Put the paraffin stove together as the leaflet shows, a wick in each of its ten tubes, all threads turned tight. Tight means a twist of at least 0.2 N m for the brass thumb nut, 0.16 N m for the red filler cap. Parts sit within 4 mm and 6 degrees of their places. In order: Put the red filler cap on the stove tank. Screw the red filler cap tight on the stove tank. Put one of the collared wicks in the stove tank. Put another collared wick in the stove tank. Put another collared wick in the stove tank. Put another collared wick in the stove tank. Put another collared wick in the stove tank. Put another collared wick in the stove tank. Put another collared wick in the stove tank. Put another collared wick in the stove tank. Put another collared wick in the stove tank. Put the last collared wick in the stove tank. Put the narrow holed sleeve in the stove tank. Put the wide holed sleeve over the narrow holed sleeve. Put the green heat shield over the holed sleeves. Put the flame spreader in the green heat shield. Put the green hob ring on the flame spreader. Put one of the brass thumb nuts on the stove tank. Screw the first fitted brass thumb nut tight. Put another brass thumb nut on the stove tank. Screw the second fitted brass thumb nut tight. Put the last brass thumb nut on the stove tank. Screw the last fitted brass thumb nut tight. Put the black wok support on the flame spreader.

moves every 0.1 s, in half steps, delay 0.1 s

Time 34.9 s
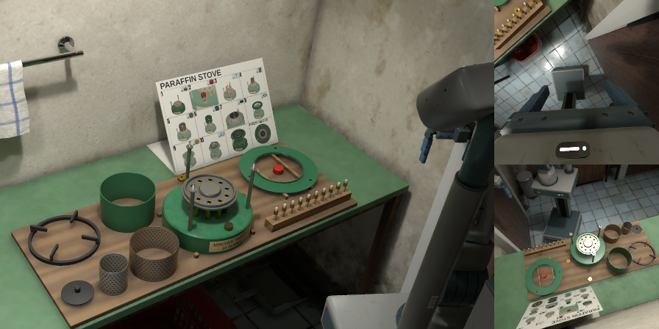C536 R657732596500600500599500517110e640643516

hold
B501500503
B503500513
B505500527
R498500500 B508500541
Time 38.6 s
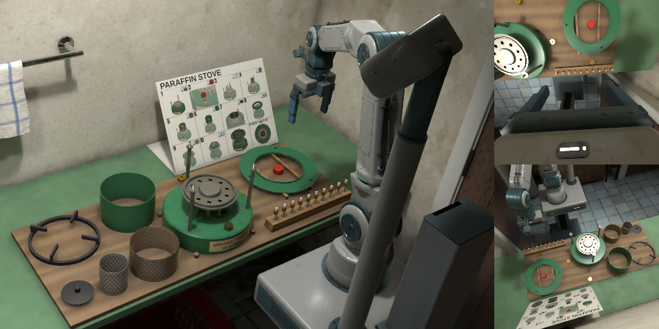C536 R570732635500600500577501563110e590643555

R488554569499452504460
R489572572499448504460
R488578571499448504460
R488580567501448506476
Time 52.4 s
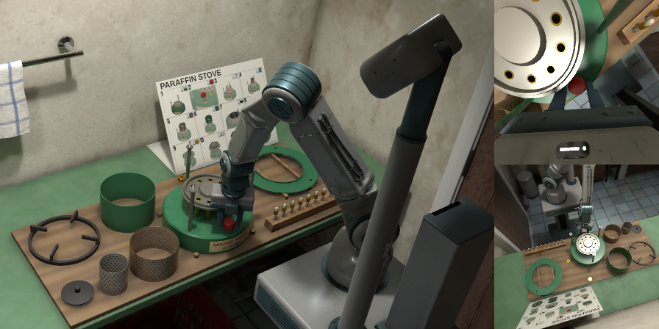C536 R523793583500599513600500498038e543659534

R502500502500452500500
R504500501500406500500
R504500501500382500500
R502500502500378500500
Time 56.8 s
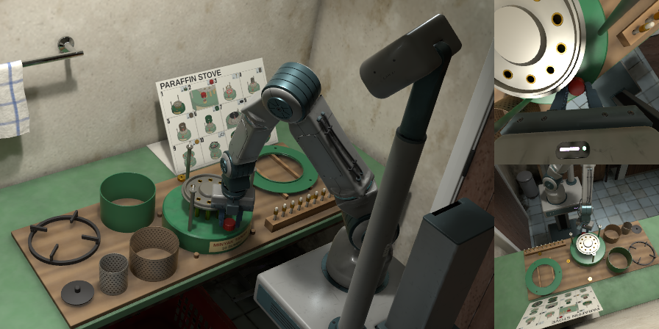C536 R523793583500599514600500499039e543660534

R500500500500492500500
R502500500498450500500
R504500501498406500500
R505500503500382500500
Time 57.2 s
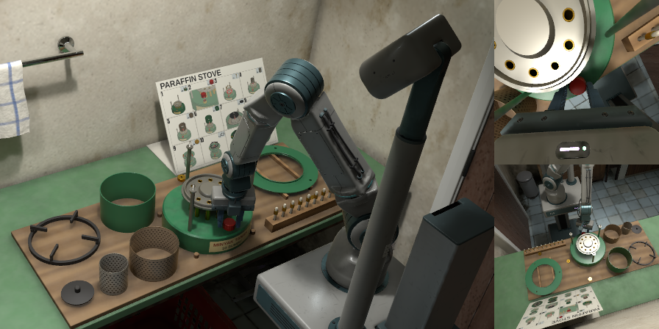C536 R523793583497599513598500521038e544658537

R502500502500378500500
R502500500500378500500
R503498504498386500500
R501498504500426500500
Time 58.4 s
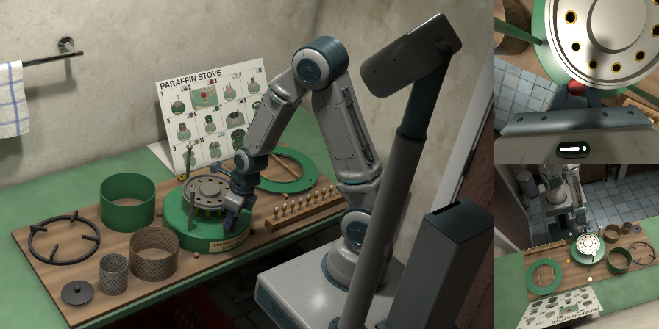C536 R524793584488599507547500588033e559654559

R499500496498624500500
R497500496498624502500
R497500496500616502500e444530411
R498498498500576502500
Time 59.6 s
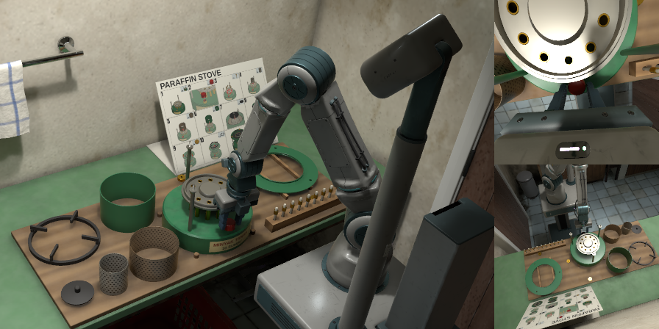C536 R524793583491599510580501561039e550656547

R502500502500386500500
R500500502500426500500
R498500502500472500490
R500500498500496500500
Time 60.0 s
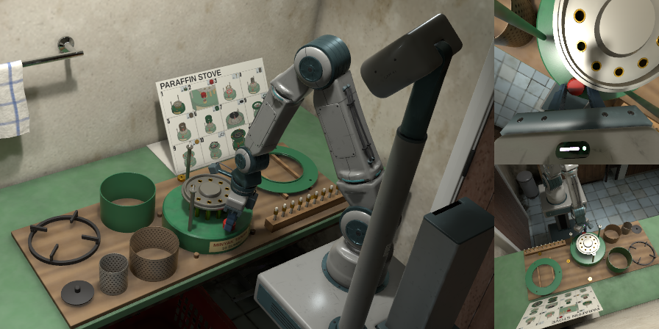C536 R524793584486599503526500597036e560654561

hold
hold
hold
hold
R500500498500550500500
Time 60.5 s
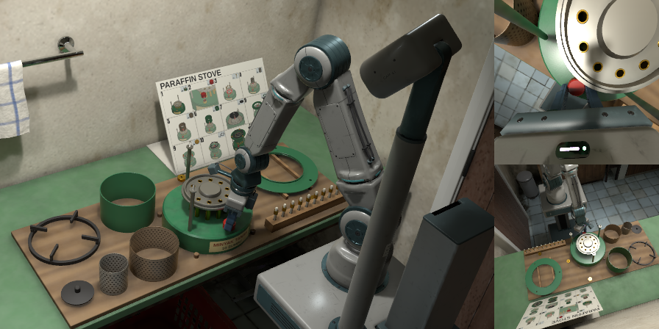C536 R524793584486599503526500597033e560654562

R500500498500598500500
R499500496500622500500
R497500496500624500500
R497500496500624500500
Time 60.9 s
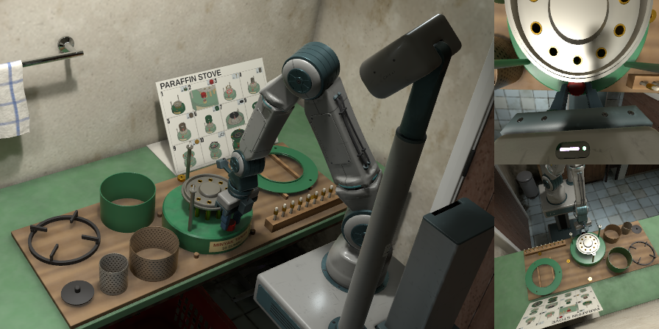C536 R524793583492599511580500560033e553655551

R496500499500614502500e444530411
R496498499500574502500
R498498498500530502510
R498498498500506502505
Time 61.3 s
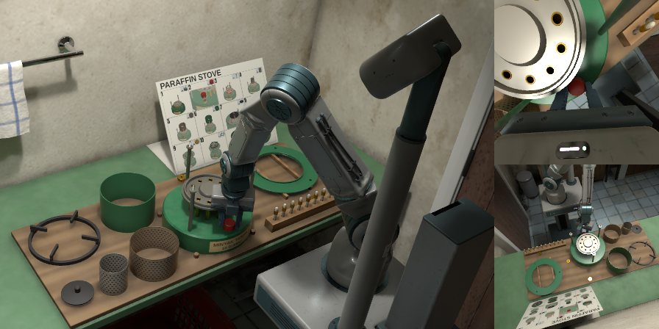C536 R523794583501599514600499499033e542660534

hold
hold
hold
hold
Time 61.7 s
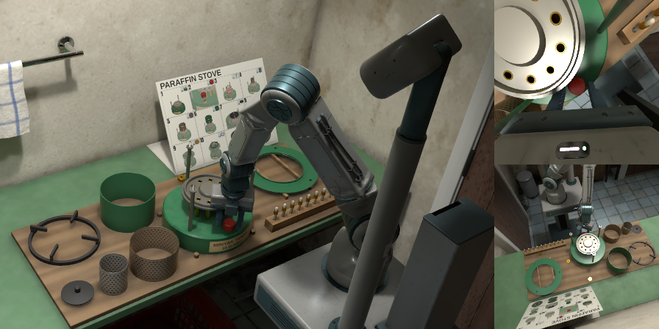C536 R523793583500599514600500498043e542660533

hold
hold
R500500500500492500500
R502502502500450500500
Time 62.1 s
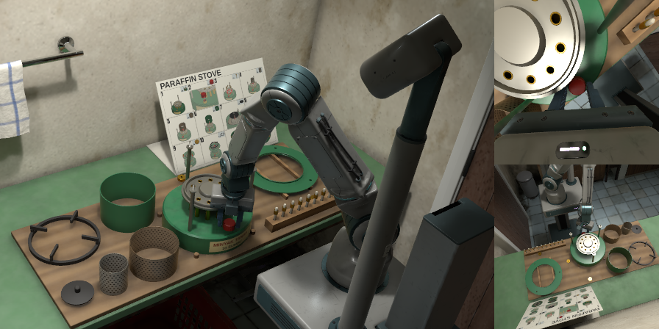C536 R523793583500599514600500499038e542660533

R504502501498406500500
R505500503498382500500
R503498504500378500500
R502498500500378500500
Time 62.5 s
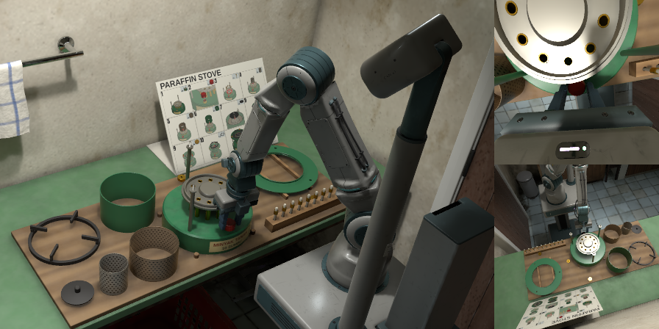C536 R524794583491599511579500561038e550656546

R502498502500386500500
R501500504500426500500
R498500500500472500491
R500500498
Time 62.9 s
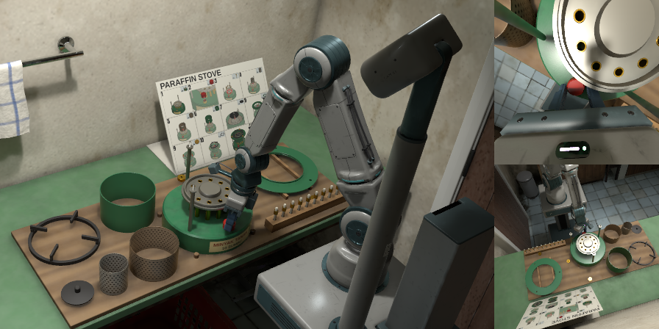C536 R524793584487599504526500597038e560654561

hold
hold
hold
hold
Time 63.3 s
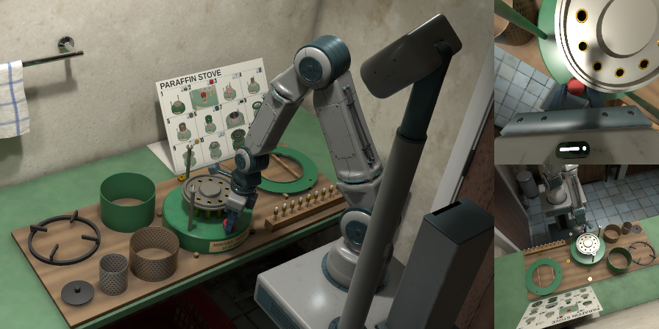C536 R524793584487599503526500597033e560654561

R500500500500508500500
R500500498500548500500
R498500498500594500496
R498500498500618500500
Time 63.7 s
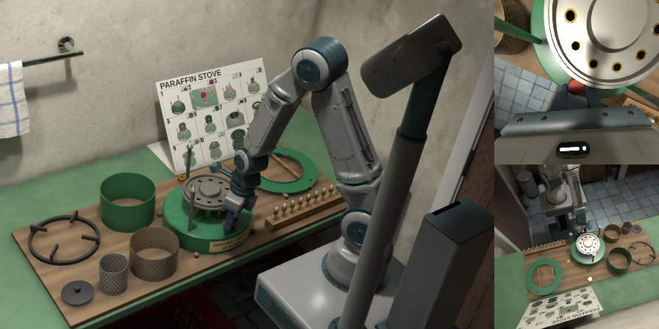C536 R524793583488599506547500588033e558654559

R498500498500622502500
R498500498500622502500
R496500499500616502500e442530410
R496500499500574502500
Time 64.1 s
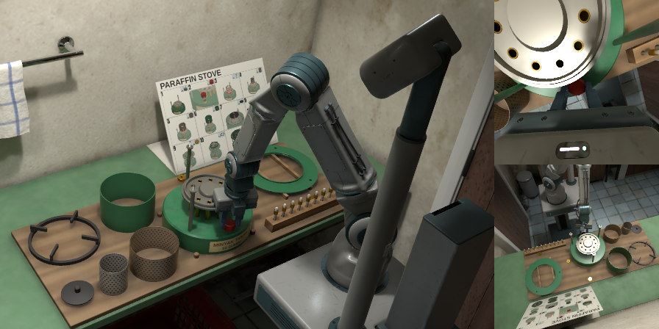C536 R523794583497599513598500521033e547657541

R498498500500528502510
R498498500500504502506
hold
hold
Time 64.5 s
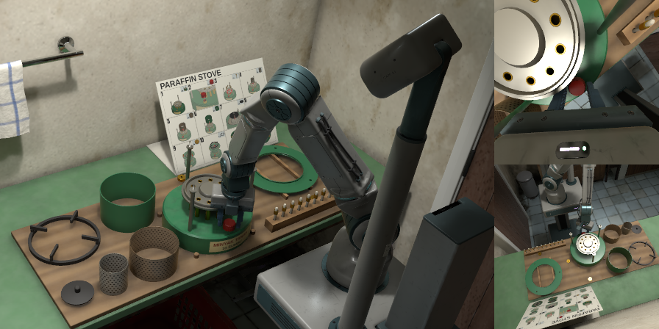C536 R523793583500599514600500498039e542660534

R500502500500492500500
R502502500500452500500
R504500501500406500500
R507498503498382500500
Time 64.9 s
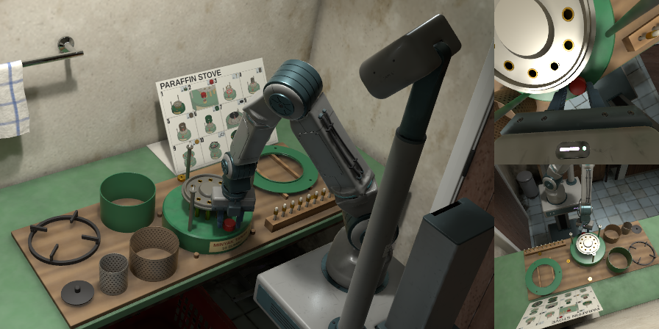C536 R523794583497599514598500521039e544659537

R503500504498378500500
R500500502500378500500
R500500502500384500500
R502498502500426500500
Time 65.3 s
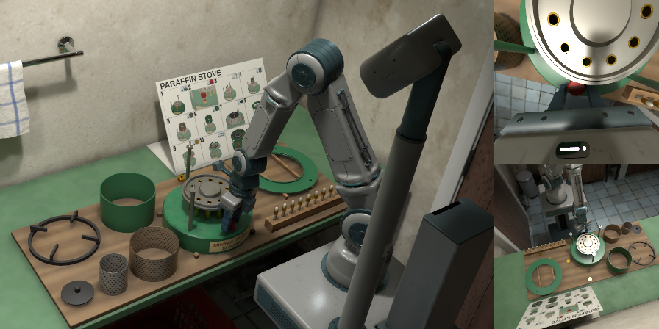C536 R524794583487599506547500589039e556655556

R500500500500472500490
hold
R500500500500508500500
R500500498500550500500
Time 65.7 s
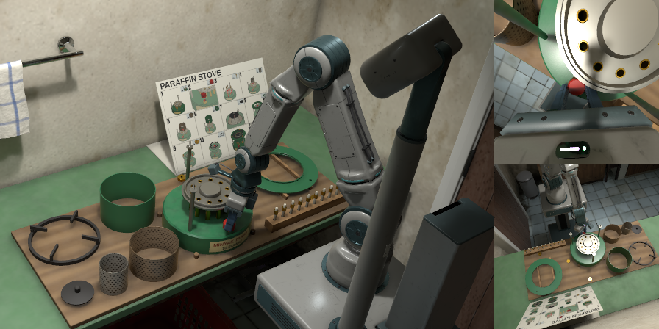C536 R524794584486599503526500597033e560654562

R498500498500596500500
R498500498500618500500
R498500498500622500500
R496500499500624502500
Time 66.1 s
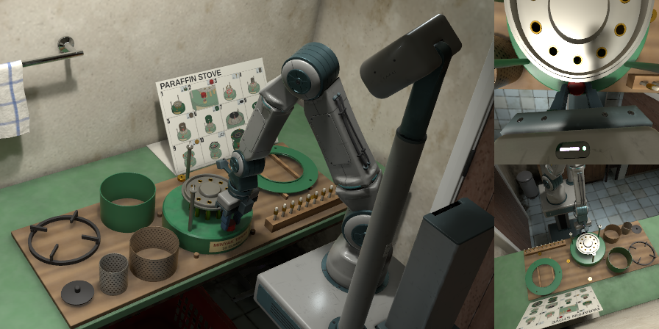C536 R524794583492599511579500561033e553655551

R496500499500616502500e442530410
R496500499500576502500
R496500499500530502510
R498500500500506502505
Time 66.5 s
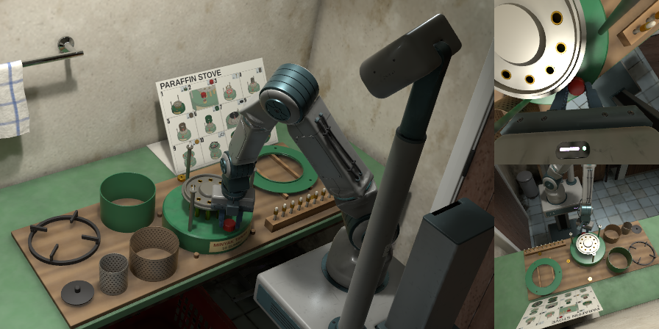C536 R523794583501599514600499499033e542660534

R498500500
hold
R500500500500492500500
R502500500500450500500
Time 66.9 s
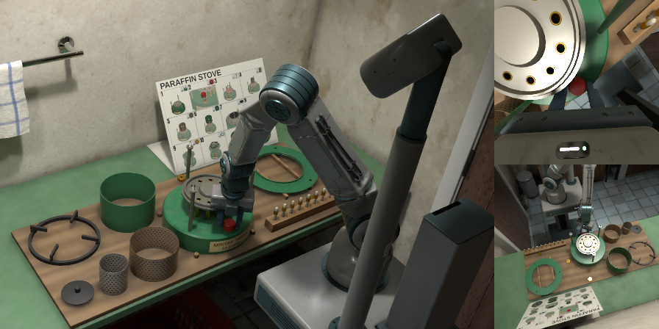C536 R523794583500599514600500499038e542660534

R504500499500406500500
R505500503498382500500
R503500504500378500500
R502500502500378500500
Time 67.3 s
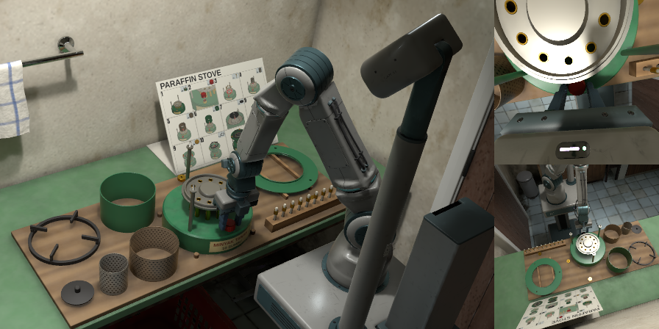C536 R524794583492599511579500561038e549656546

R502498502500386500500
R500498502498426500500
R500500500498472500490
R500500498500496500500
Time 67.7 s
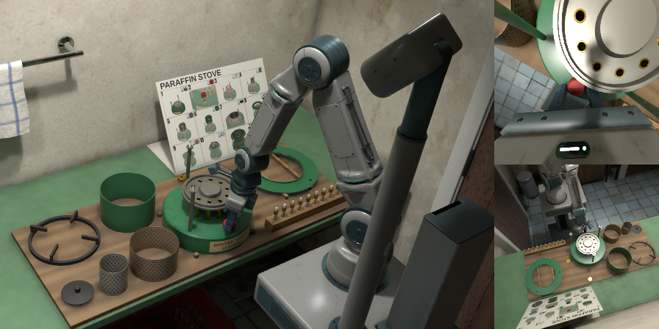C536 R524794584486599503526501597035e559654561

hold
hold
R500500500500502500494
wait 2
R500500500500524500500
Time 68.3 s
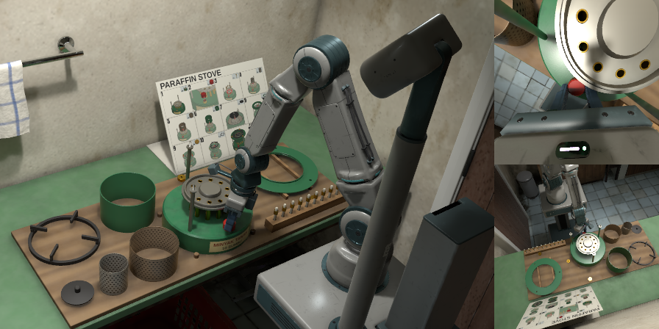C536 R524794584486599503526500597033e559654562

R500500498500550500500
R500500498500562500500
R500500498500562500500
R500500498500562500500
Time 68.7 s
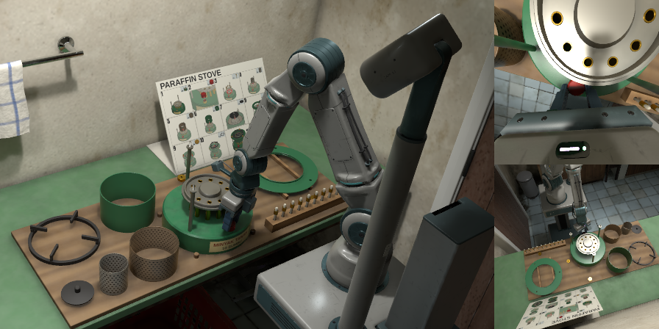C536 R524794583488599508556500583033e556654556

R500500498500562500500
R498500498500562500500
R498500498500560500500
R498500498500548502500
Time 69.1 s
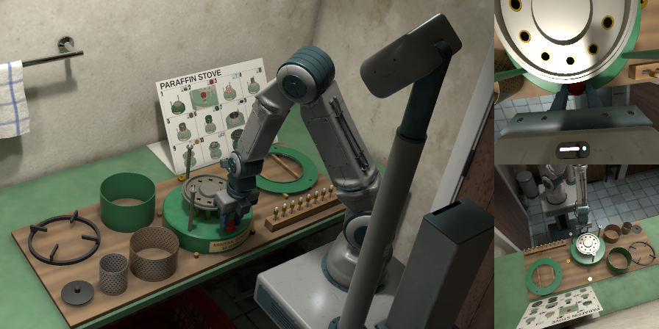C536 R524794583493599512586500551033e550656547

R498500498500534502500
hold
R498500498498508500500
hold
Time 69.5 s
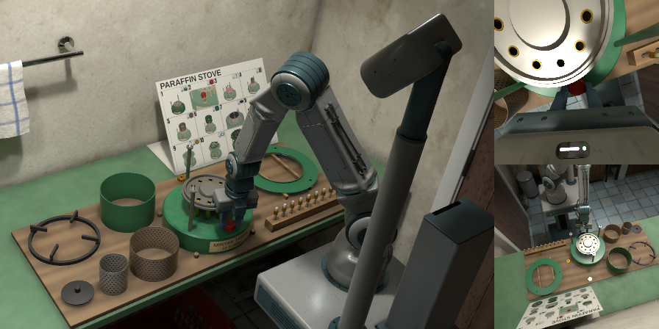C536 R524794583495599513594500534033e547657542

hold
R498500498500502500510
R498500498500502500506
hold
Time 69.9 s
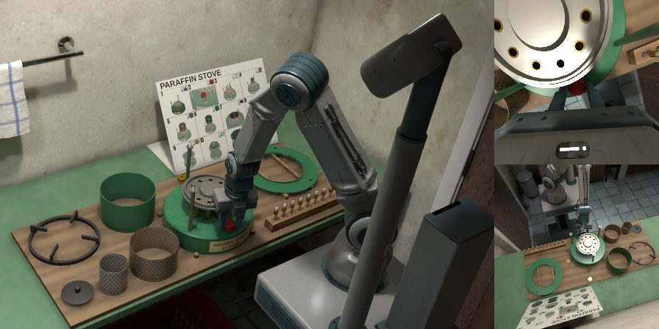C536 R523794583496599513594500533043e547657542

hold
R502494502
R502472500
R502444500500498500500
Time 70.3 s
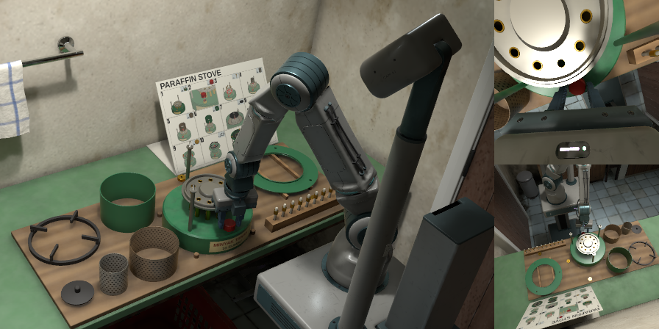C536 R523793583496599513595500532039e547657541

R512416500498492500500e562462454
R527404506495488497479e584454465
R553412514493486495500e598456489
R577432525493484495500e599462511
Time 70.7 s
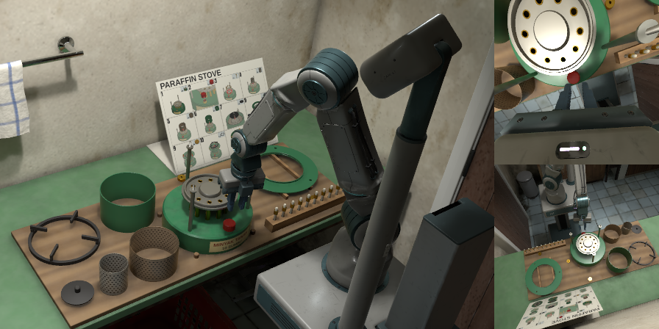C536 R527776584496599511593500538018e559649534

R592462537493484495500e577474527
R595490551493484495500e542488534
R585518566493484495500e490506544
R572540574495484495500e454520557
